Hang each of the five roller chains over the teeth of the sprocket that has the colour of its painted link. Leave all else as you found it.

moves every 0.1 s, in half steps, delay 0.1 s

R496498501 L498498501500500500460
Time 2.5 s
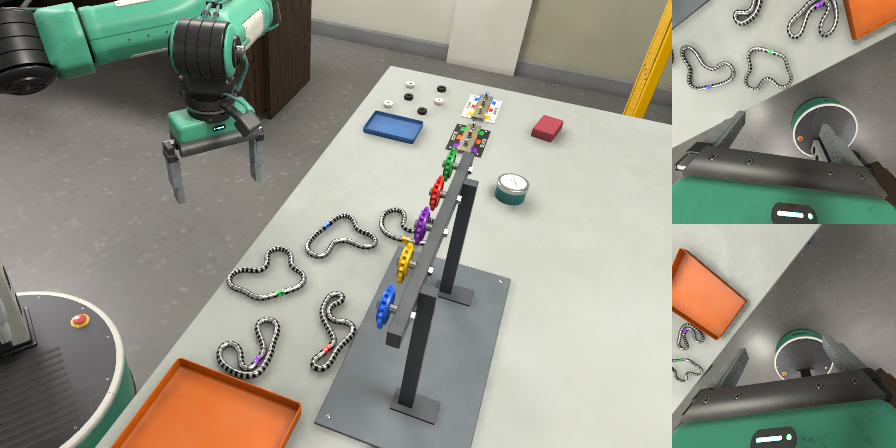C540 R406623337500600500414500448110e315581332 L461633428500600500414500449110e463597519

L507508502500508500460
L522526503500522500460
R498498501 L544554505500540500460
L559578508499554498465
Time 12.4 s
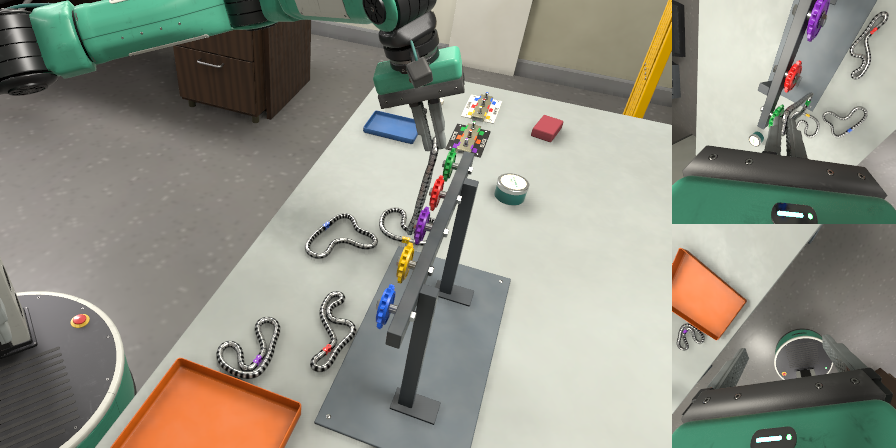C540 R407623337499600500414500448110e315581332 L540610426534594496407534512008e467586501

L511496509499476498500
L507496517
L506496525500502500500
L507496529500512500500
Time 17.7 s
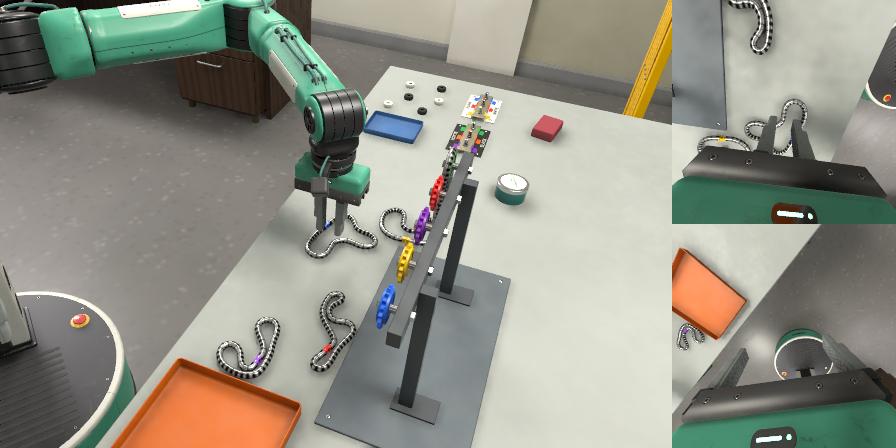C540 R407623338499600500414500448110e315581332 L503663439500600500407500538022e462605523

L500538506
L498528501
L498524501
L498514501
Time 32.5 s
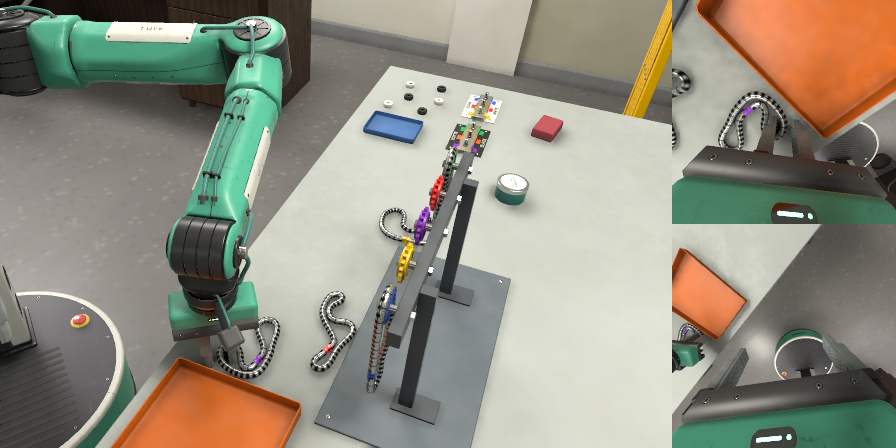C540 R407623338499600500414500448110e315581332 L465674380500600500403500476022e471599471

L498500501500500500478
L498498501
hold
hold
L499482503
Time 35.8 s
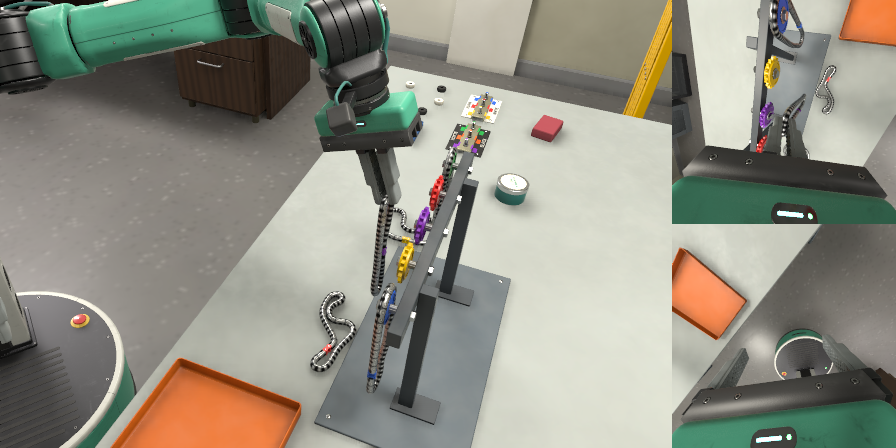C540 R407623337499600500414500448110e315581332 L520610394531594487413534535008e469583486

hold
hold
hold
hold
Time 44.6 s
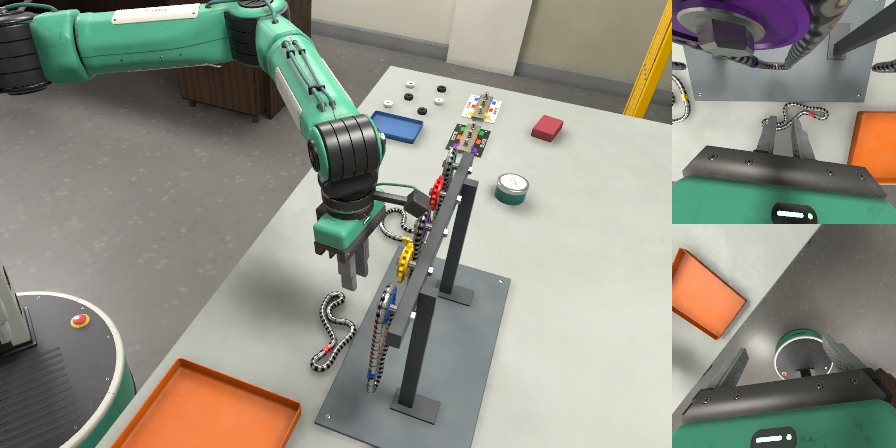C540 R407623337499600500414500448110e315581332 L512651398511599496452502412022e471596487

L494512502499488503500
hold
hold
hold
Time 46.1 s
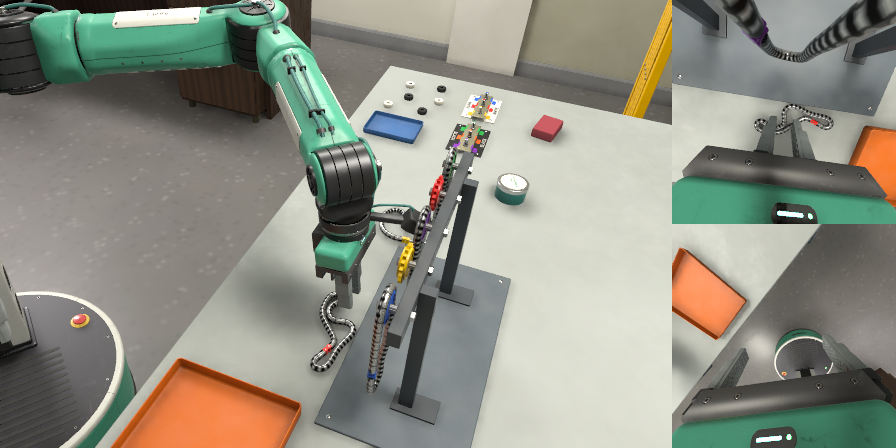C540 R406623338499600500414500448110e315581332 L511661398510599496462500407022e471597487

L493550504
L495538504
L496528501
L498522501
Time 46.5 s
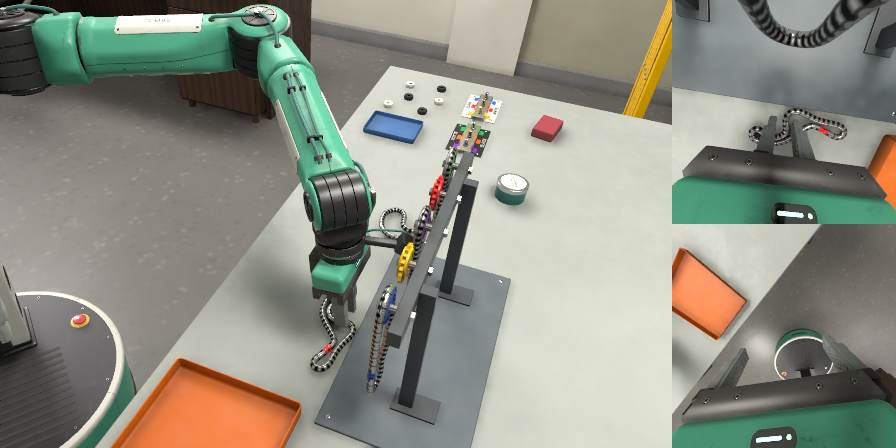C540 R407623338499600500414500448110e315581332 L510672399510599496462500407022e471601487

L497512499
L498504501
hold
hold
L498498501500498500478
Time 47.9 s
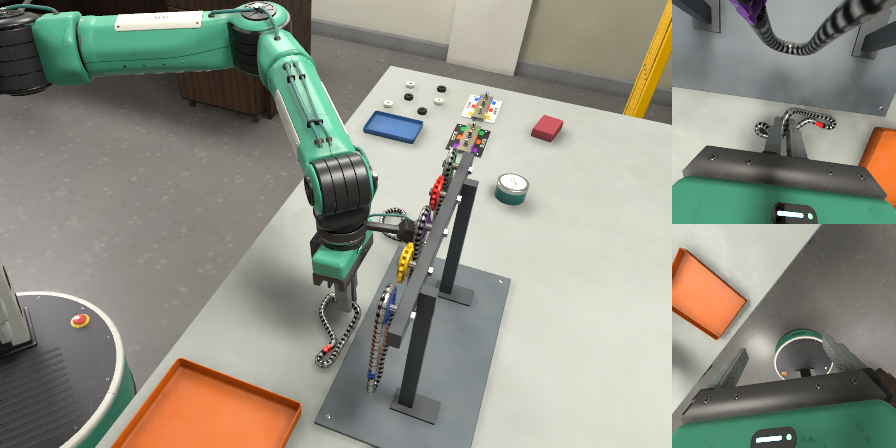C540 R407623338499600500414499448110e315581332 L510662399510599496459500409008e471598489

L511426513508564487500
L516424516508570487500
L516422518508570487500
L516424516508570487500
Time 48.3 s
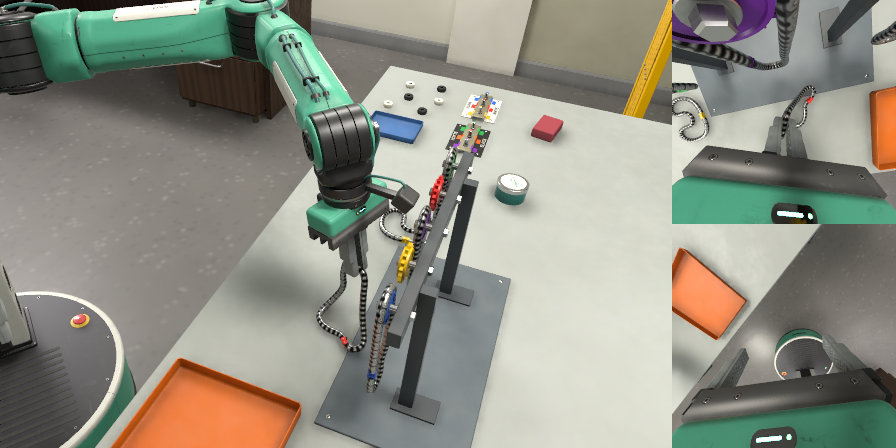C540 R407623337499600500414499448110e315581332 L514644403517598495422511439008e470594494

L518424517510570486500e495484512
L521422519512570486500e496482508
L526414521512568484500e495480510
L531406526513568483500e496480506
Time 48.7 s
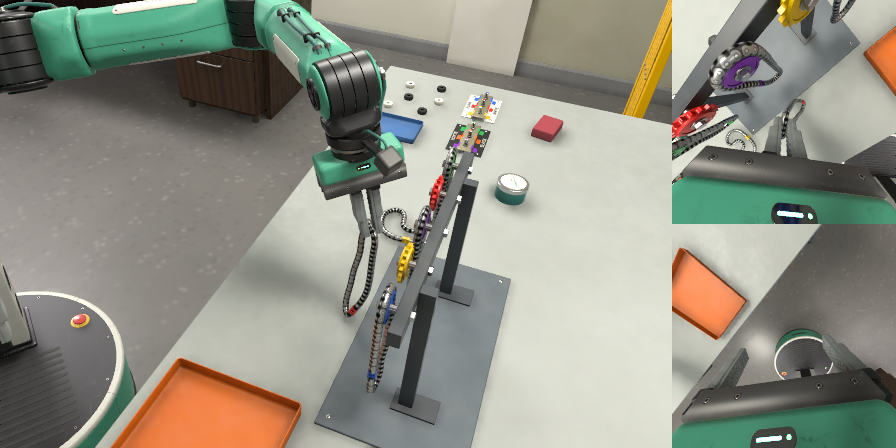C540 R407623338499600500414500448110e315581332 L518631406523597491404521479008e469592496

L534412527513562483500e496480501
L530428522513554483500
L523450513510538486500
L513468508506522492500
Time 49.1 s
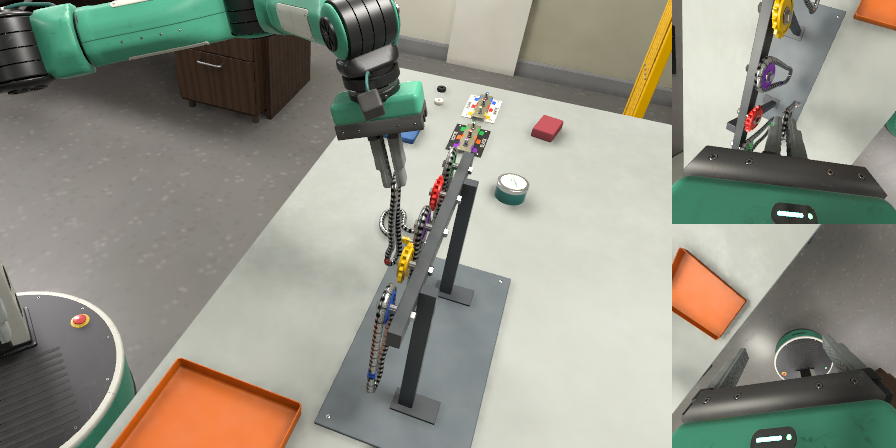C540 R406623338499600500414499448110e315581332 L525614411530595488408532524008e468588498

L504484505503512497500
hold
hold
hold
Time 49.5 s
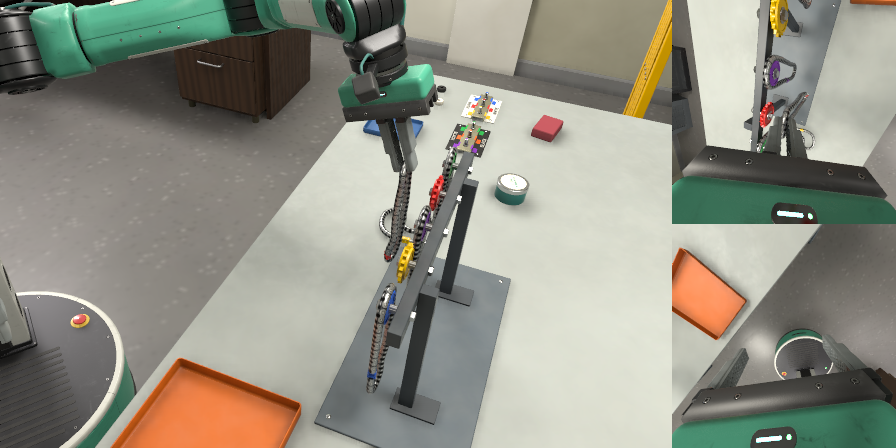C540 R407623337499600500414500448110e315581332 L527610412532594488413534535008e468587498

hold
hold
hold
hold
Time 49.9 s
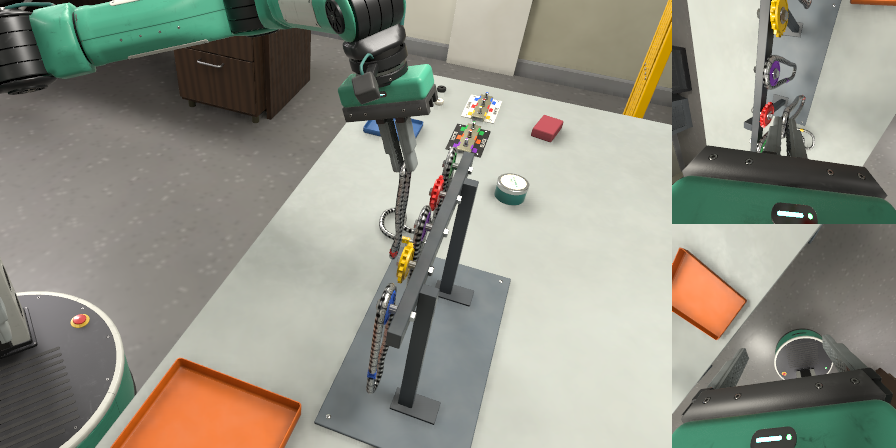C540 R407623338499600500414500448110e315581332 L527610412532594488413534535008e468587498

hold
L510496492499484498500
L523498486499468498500
L530498482500460500500
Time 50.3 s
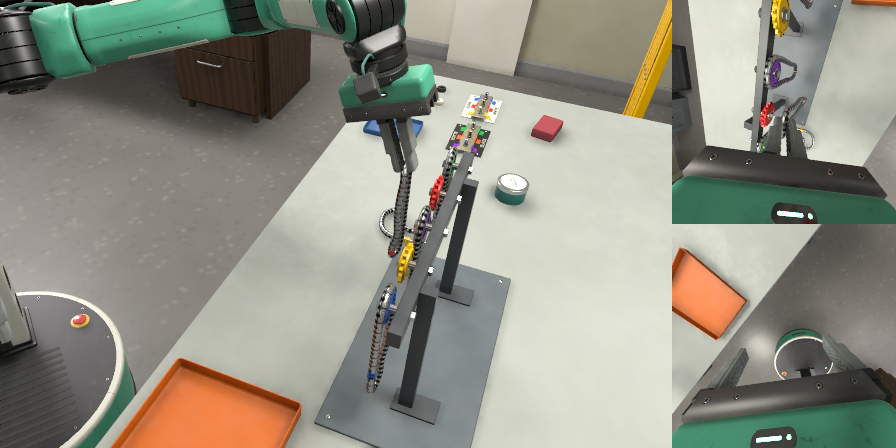C540 R406623338499600500414499448110e315581332 L528610411532594488412534532008e468587497

L529498486500458500500
L523496493499460498500
L516496499499464498500e500482460
L511496509499476498500e500488479
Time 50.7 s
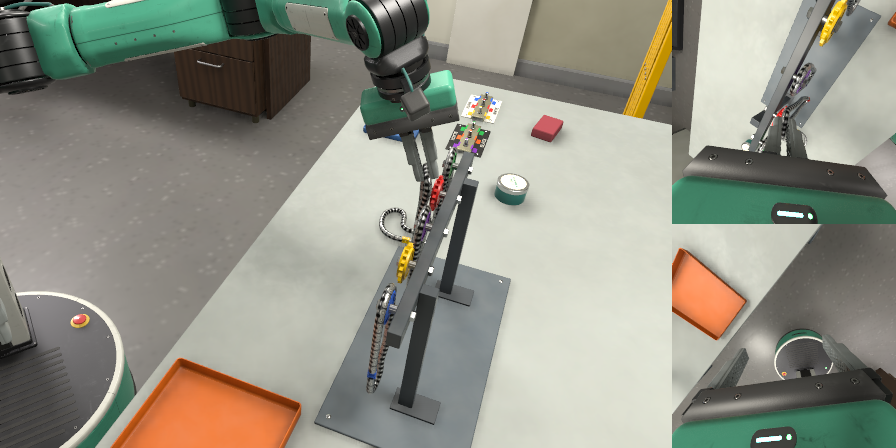C540 R407623337499600500414499448110e315581332 L534610408534594498406534505008e469584487

L507494517
L507498527500502500500
L509496529500512500500
L510496524500528500500
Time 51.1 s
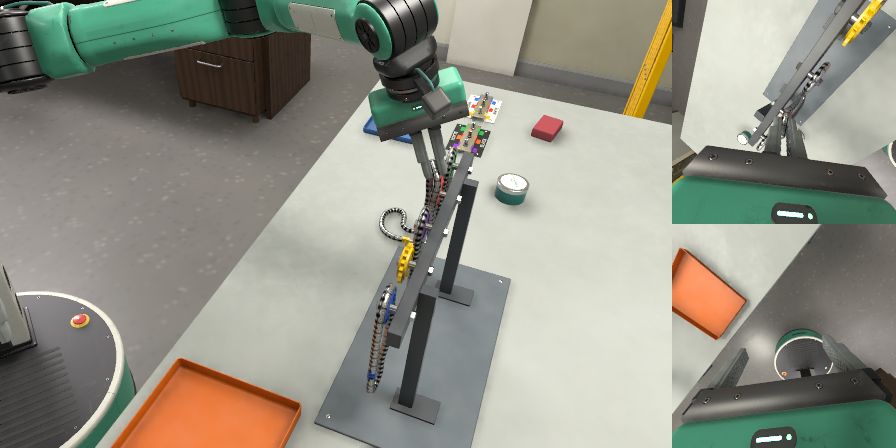C540 R406623337499600500414500448110e315581332 L537610411534594502406534495008e469583487

L511496520500544500500
L509498510500554500500
L506498500500552500500
L496500489500534500500
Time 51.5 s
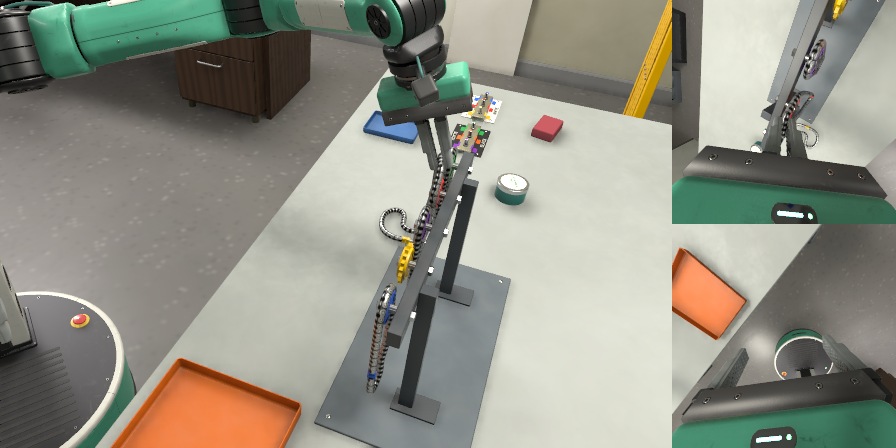C540 R406623338499600500414500448110e315581332 L540610415533594490410534526008e469586493

L489502480
L489506480
L491508486
L494506494
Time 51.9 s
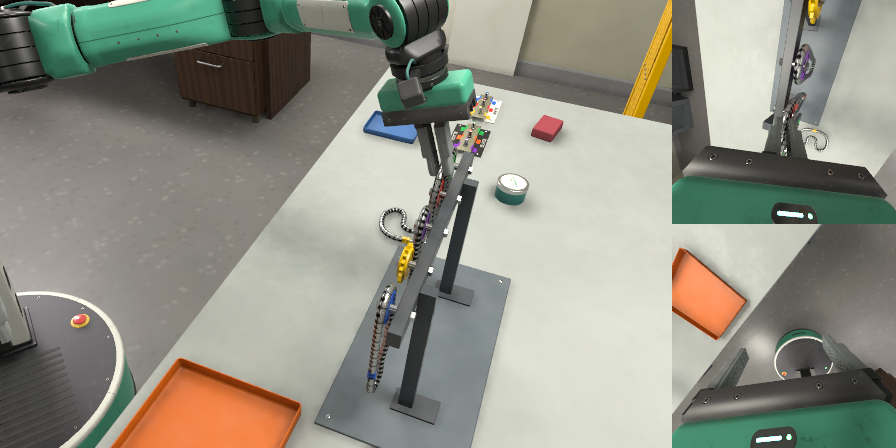C540 R406623337499600500414500448110e315581332 L539612411532594487413534535008e469587491

hold
hold
hold
hold
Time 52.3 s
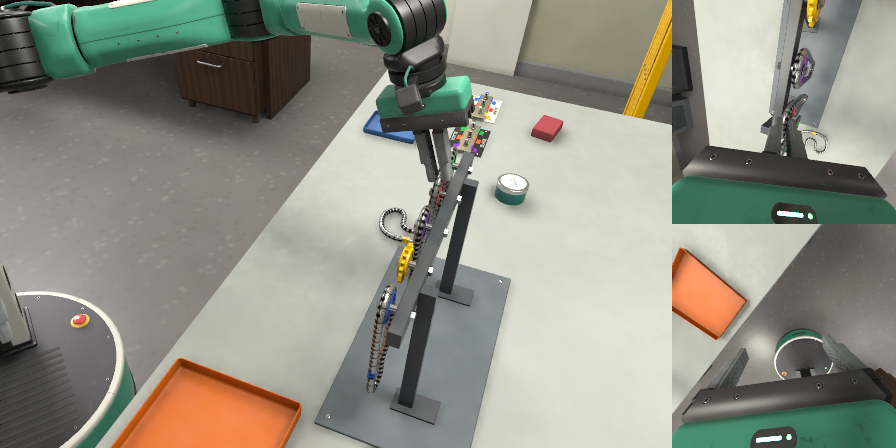C540 R407623338499600500414499448110e315581332 L539613411531594487413534535008e469587491

hold
hold
hold
hold
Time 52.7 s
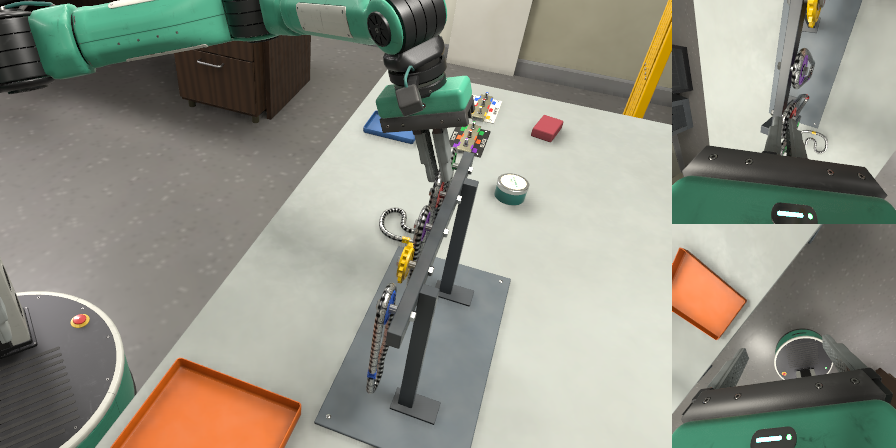C540 R407623338499600500414499448110e315581332 L539613411531594487413534535008e469587491

L496496501500500500514
hold
hold
hold
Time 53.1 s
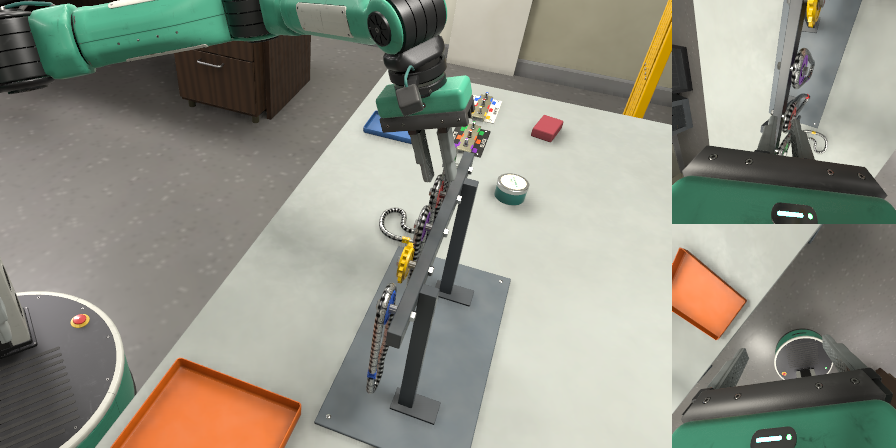C540 R407623337499600500414500448110e315581332 L539613411531594487413534535022e469587491

L489492504
L470482512
L453488530501498502500e493500538
L439514558501490510500
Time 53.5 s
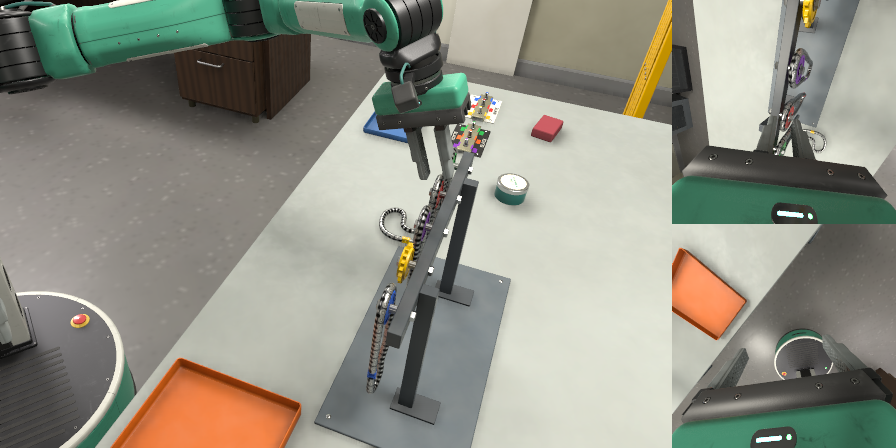C540 R407623337499600500414500448110e315581332 L535611412531594487413534535022e468587496

L442546580502482518500
L461572593504476526500
L480588595505474528500
L491598589504474526500
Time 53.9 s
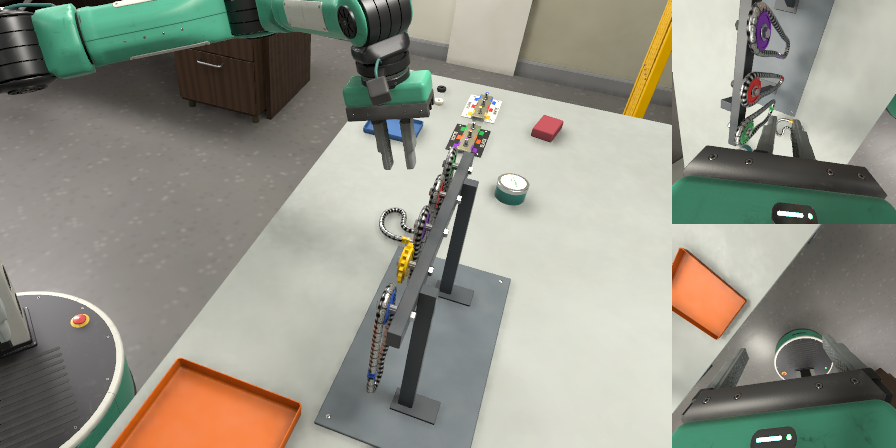C540 R406623338500600500414500448110e315581332 L526622428520598493405521523022e466595510

L496602585505474522500
L499604580504474518500
L502596571505478515500
L503584556504482511500
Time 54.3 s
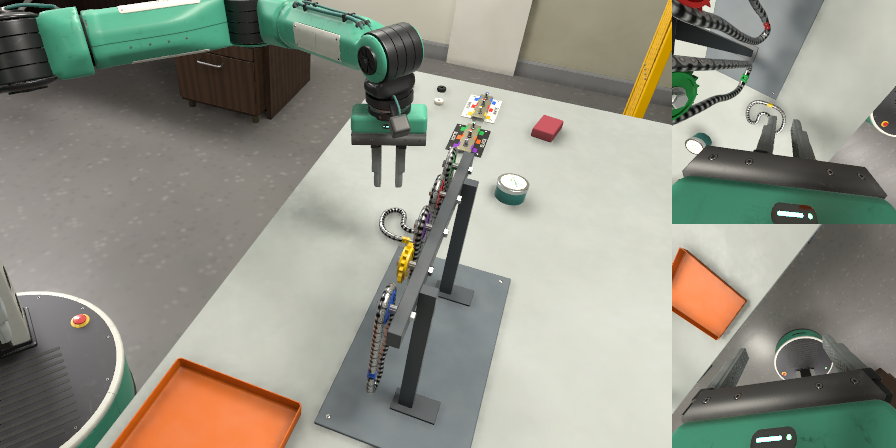C540 R407623337499600500414500448110e315581332 L526641443507600497401507508022e464601518

L504562539503486510500
L502536525
L500514513501496502500
L497502505
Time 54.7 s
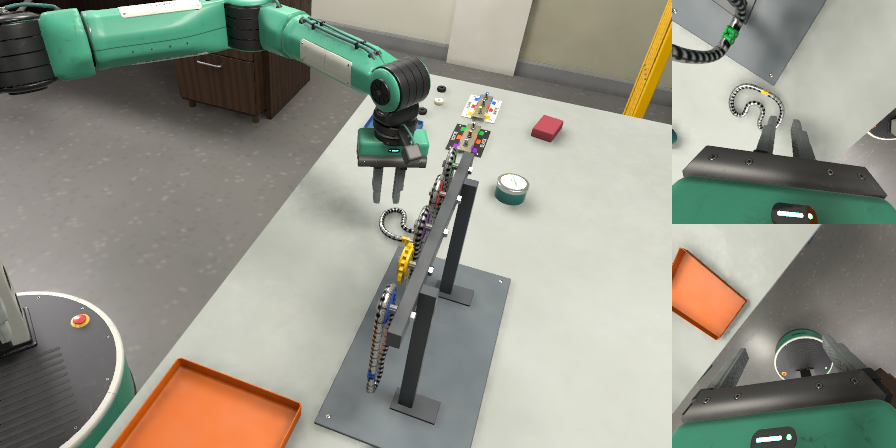C540 R407623338499600500414500448110e315581332 L527656452500600500400500498022e463604521

hold
hold
L498516507
L499536515
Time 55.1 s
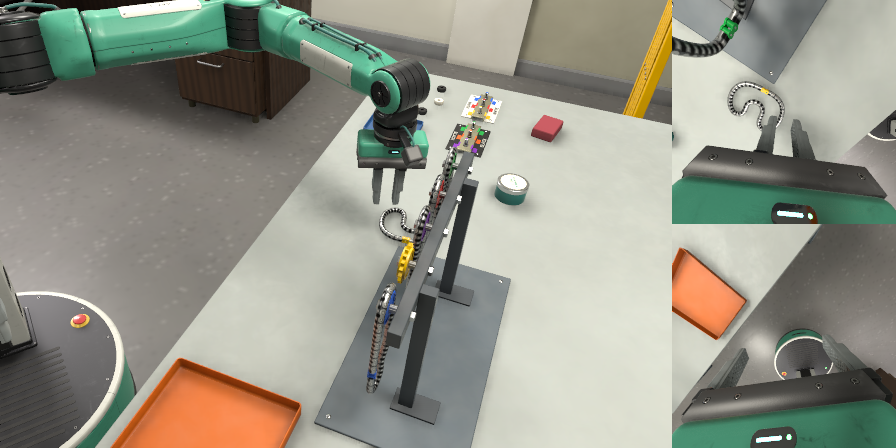C540 R406623337499600500414500448110e315581332 L527656453500600500400500497022e462604521

L499554521
L498558520
L496550514
L497538505
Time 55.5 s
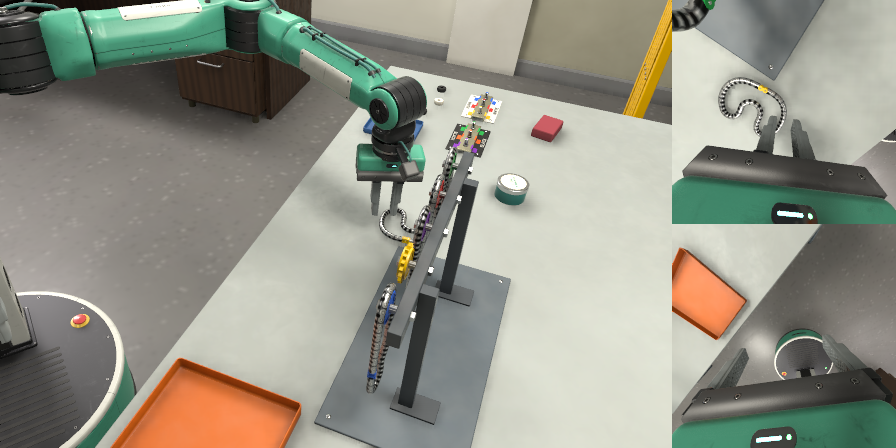C540 R407623338499600500414499448110e315581332 L528667456500600500400500497022e462606523

L498528501
L498524501
L498512501
L496502501
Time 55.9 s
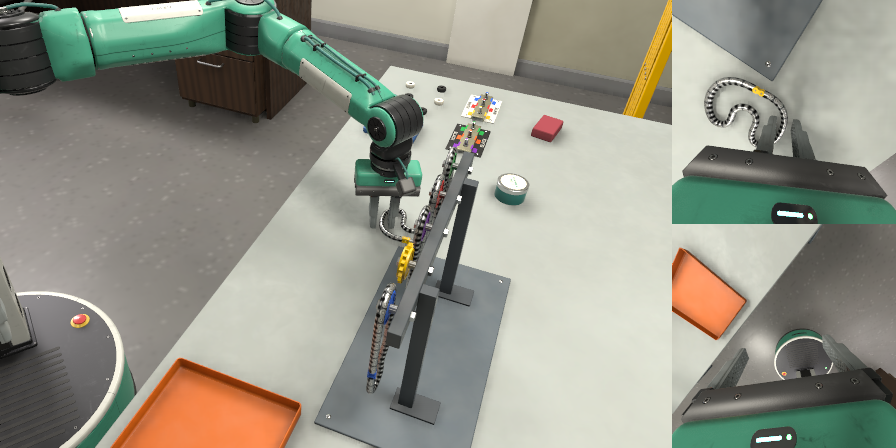C540 R407623337499600500414500448110e315581332 L528675457500600500400500497022e462607523

hold
hold
L498498501500500500478
hold
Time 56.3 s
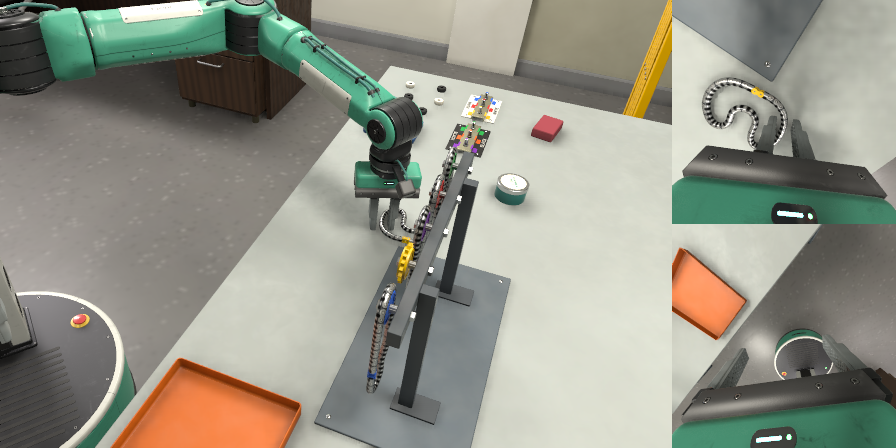C540 R406623337499600500414500448110e315581332 L527675457500600500400500497022e462607523

hold
hold
L498494501
L497472499
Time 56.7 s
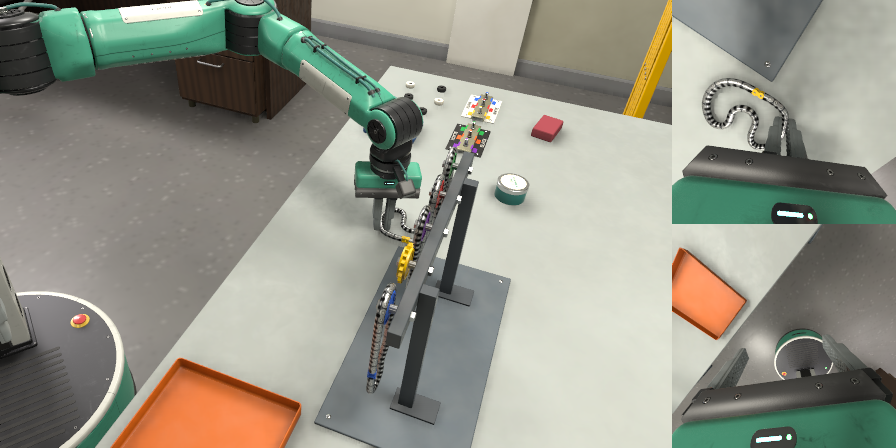C540 R406623337499600500414500448110e315581332 L527675457500600500400500497008e462607523

L496442495
L493414477499504496500
L490400457500508494500
Re505502503 L486400431499514490500e514474466
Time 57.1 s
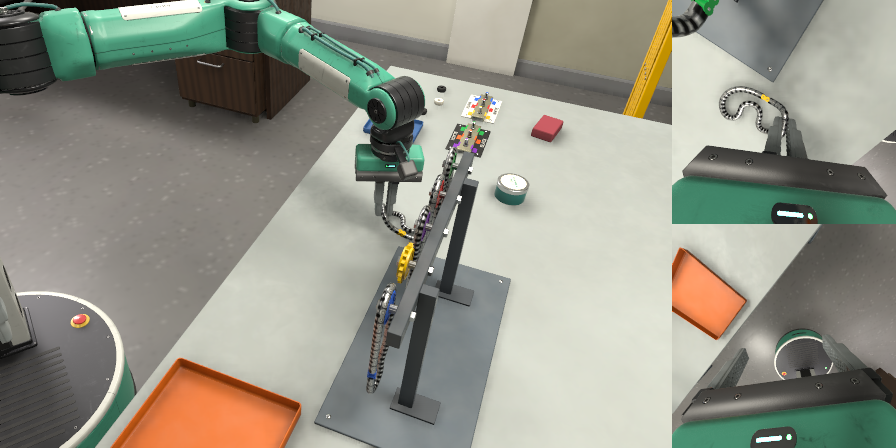C540 R407623338499600500414499448110e315581332 L527662454502600499400502498008e462606523

L483406415498516488500
L482408407496518487500
L480416406496518487500
L481418401495520485500
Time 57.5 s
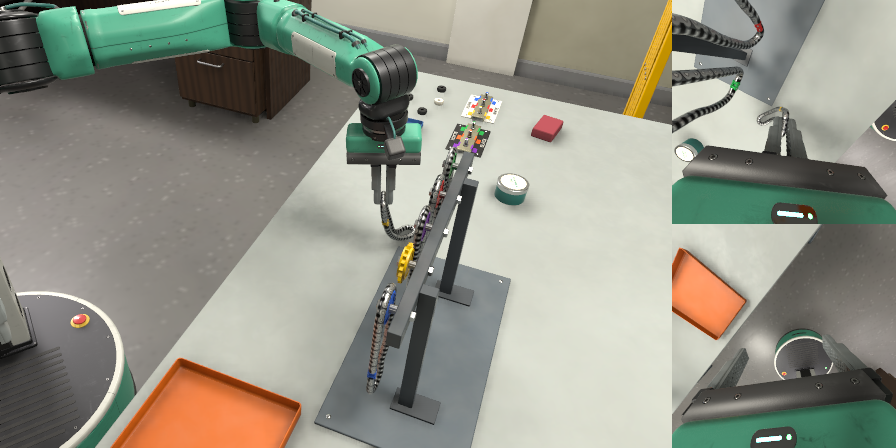C540 R406623337499600500414500448110e315581332 L524643436510599497401510510008e465601516

L479420397497520484500
L479424395498518486500
L478428394496516487500e513454422
L477434392496514489500
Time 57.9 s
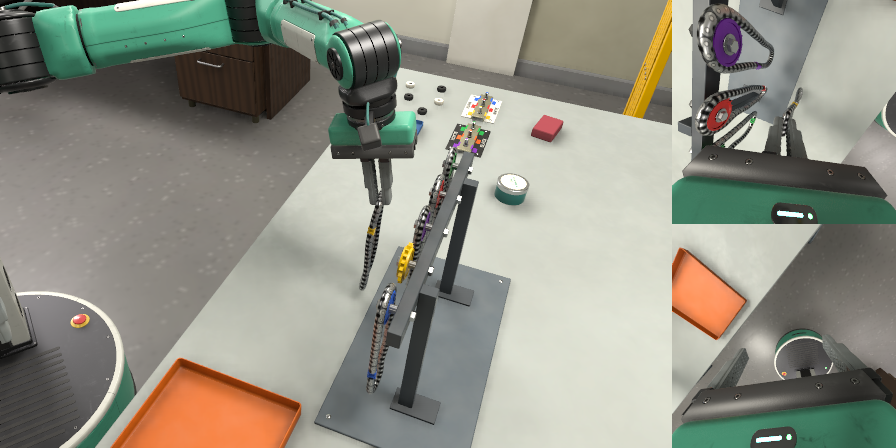C540 R407623337499600500414499448110e315581332 L520627415519598493405520523008e468594503

L477436390498512488500
L476444386498510488500
L476450388498510486500
L479462402498510488500e493466414
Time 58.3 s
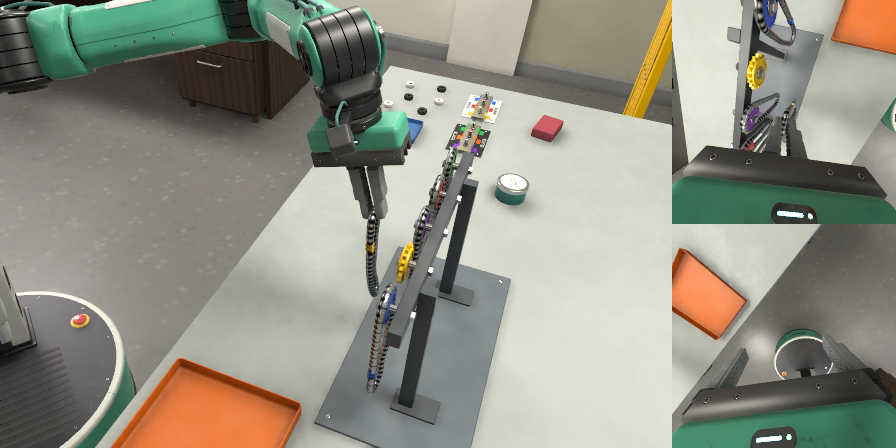C540 R407623337499600500414499448110e315581332 L516615392527596490409528530008e469585485

L481470422499510490500
L486480450
L491488473
L497494490497502499500
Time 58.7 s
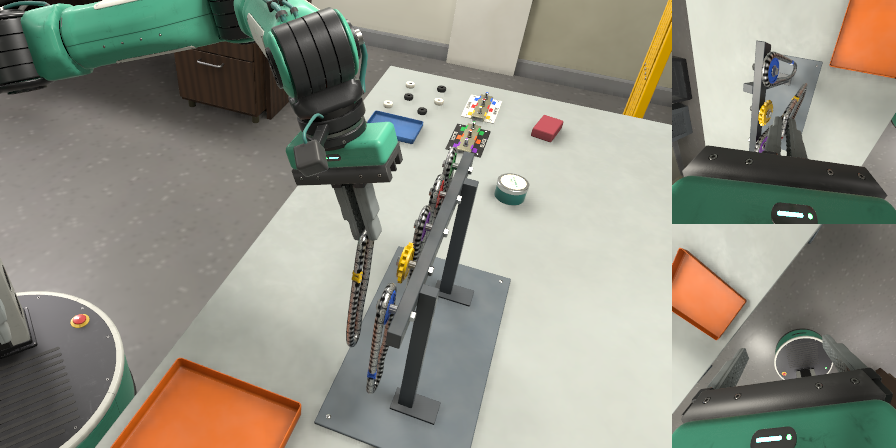C540 R406623337499600500414500448110e315581332 L513610377531594488412534535008e468579472

hold
hold
hold
hold
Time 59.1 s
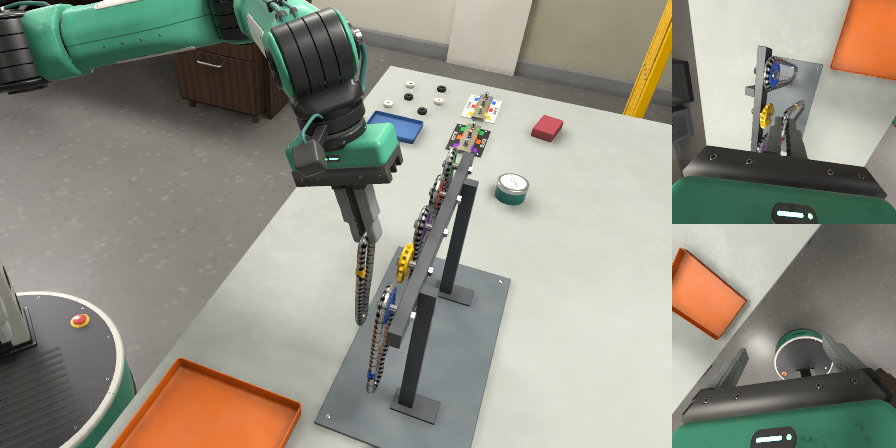C540 R407623338499600500414499448110e315581332 L513610376532594487413534535008e468579471

hold
hold
hold
L510496497502484499500
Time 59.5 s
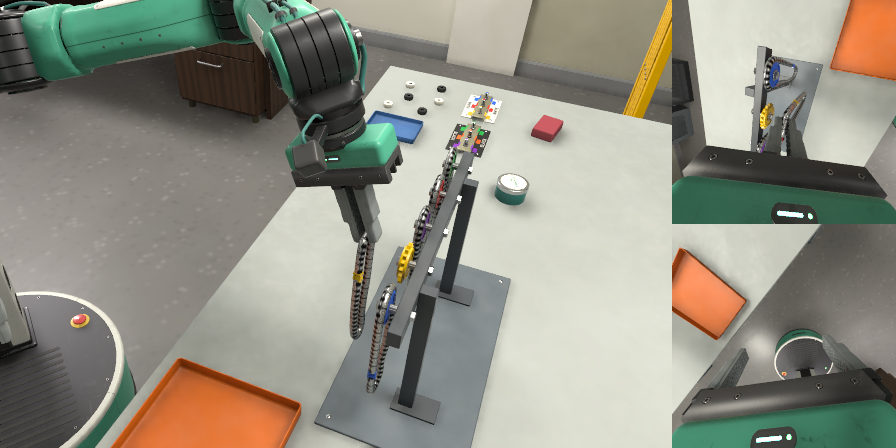C540 R406623337499600500414500448110e315581332 L513610376532594487413534535008e468579471

L525496494502468499500
L532496488500458500500
L530496488499458498500
L523496493499458498500
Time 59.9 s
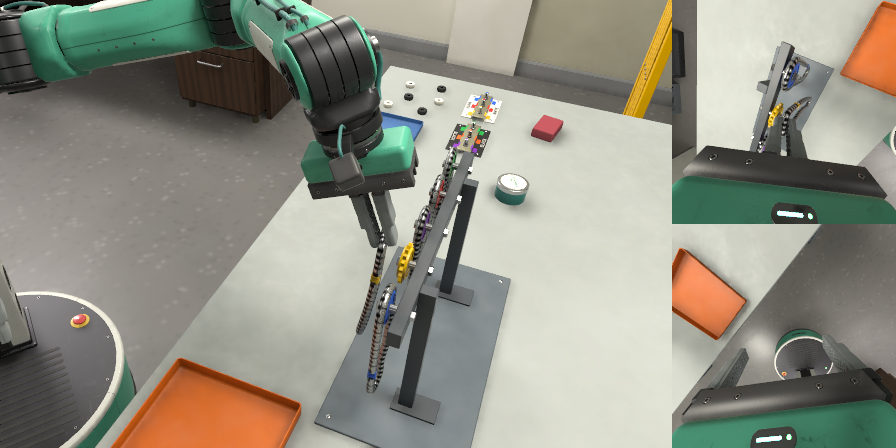C540 R407623337499600500414500448110e315581332 L518610374533594495407534515008e467578464

L516496499499462498500
L511496509499476498500e493494477
L508496518
L507494527500504500500
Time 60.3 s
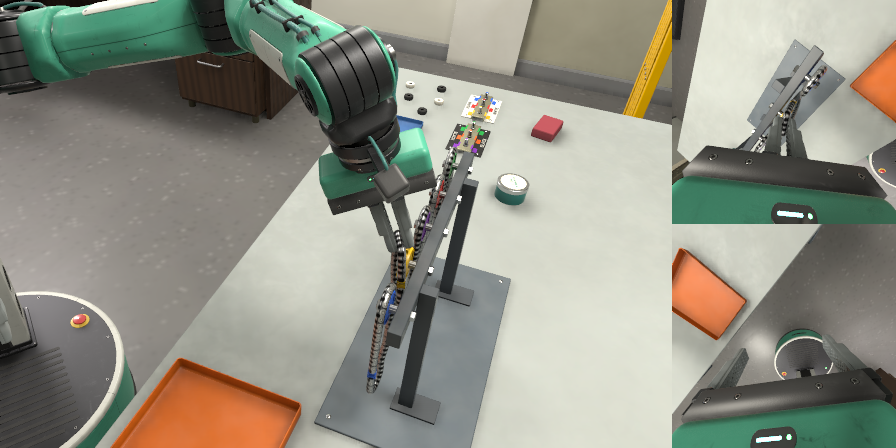C540 R407623337499600500414500448110e315581332 L523610375535594502406535494008e465577458

L509496529500512500500
L510496524500528500500
L511498520500544500500
L509496510500552500500
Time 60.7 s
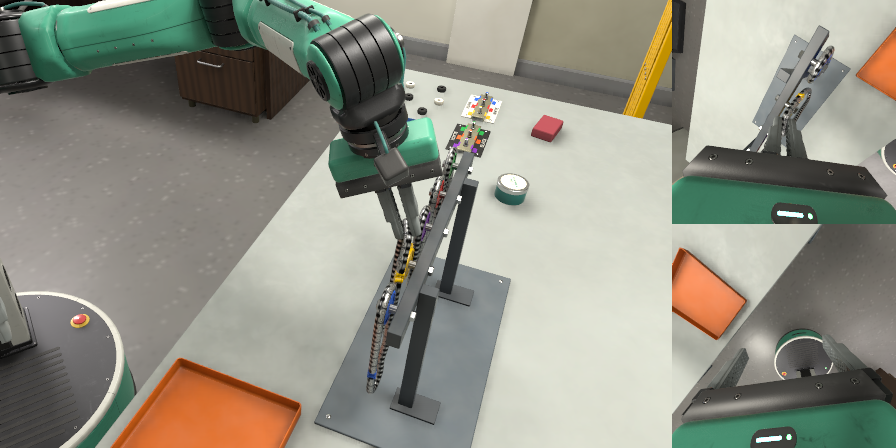C540 R407623337499600500414500448110e315581332 L525610379534594497406534508008e466578463

L506498500500552500500
L496500489500534500500
L489504480
L489506478
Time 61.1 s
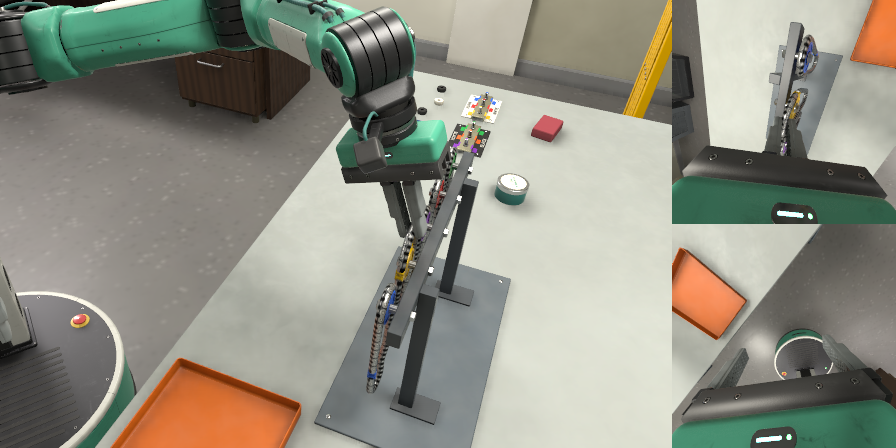C540 R407623338499600500414499448110e315581332 L526611379531594487413534535008e468580468

L491508486e497498484
L494506496
hold
hold
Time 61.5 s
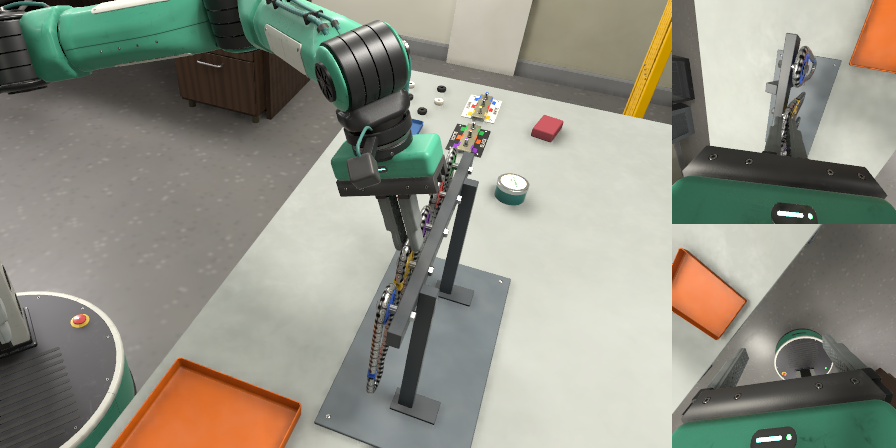C540 R407623337499600500414500448110e315581332 L525613376532594487413534535008e467580466

hold
hold
hold
hold
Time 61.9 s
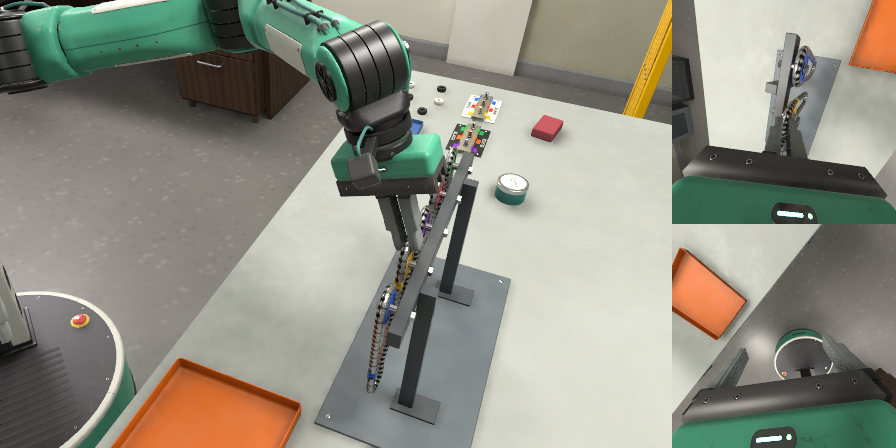C540 R407623337499600500414500448110e315581332 L525613376532594487413534534008e467580466

L496496499
hold
hold
hold
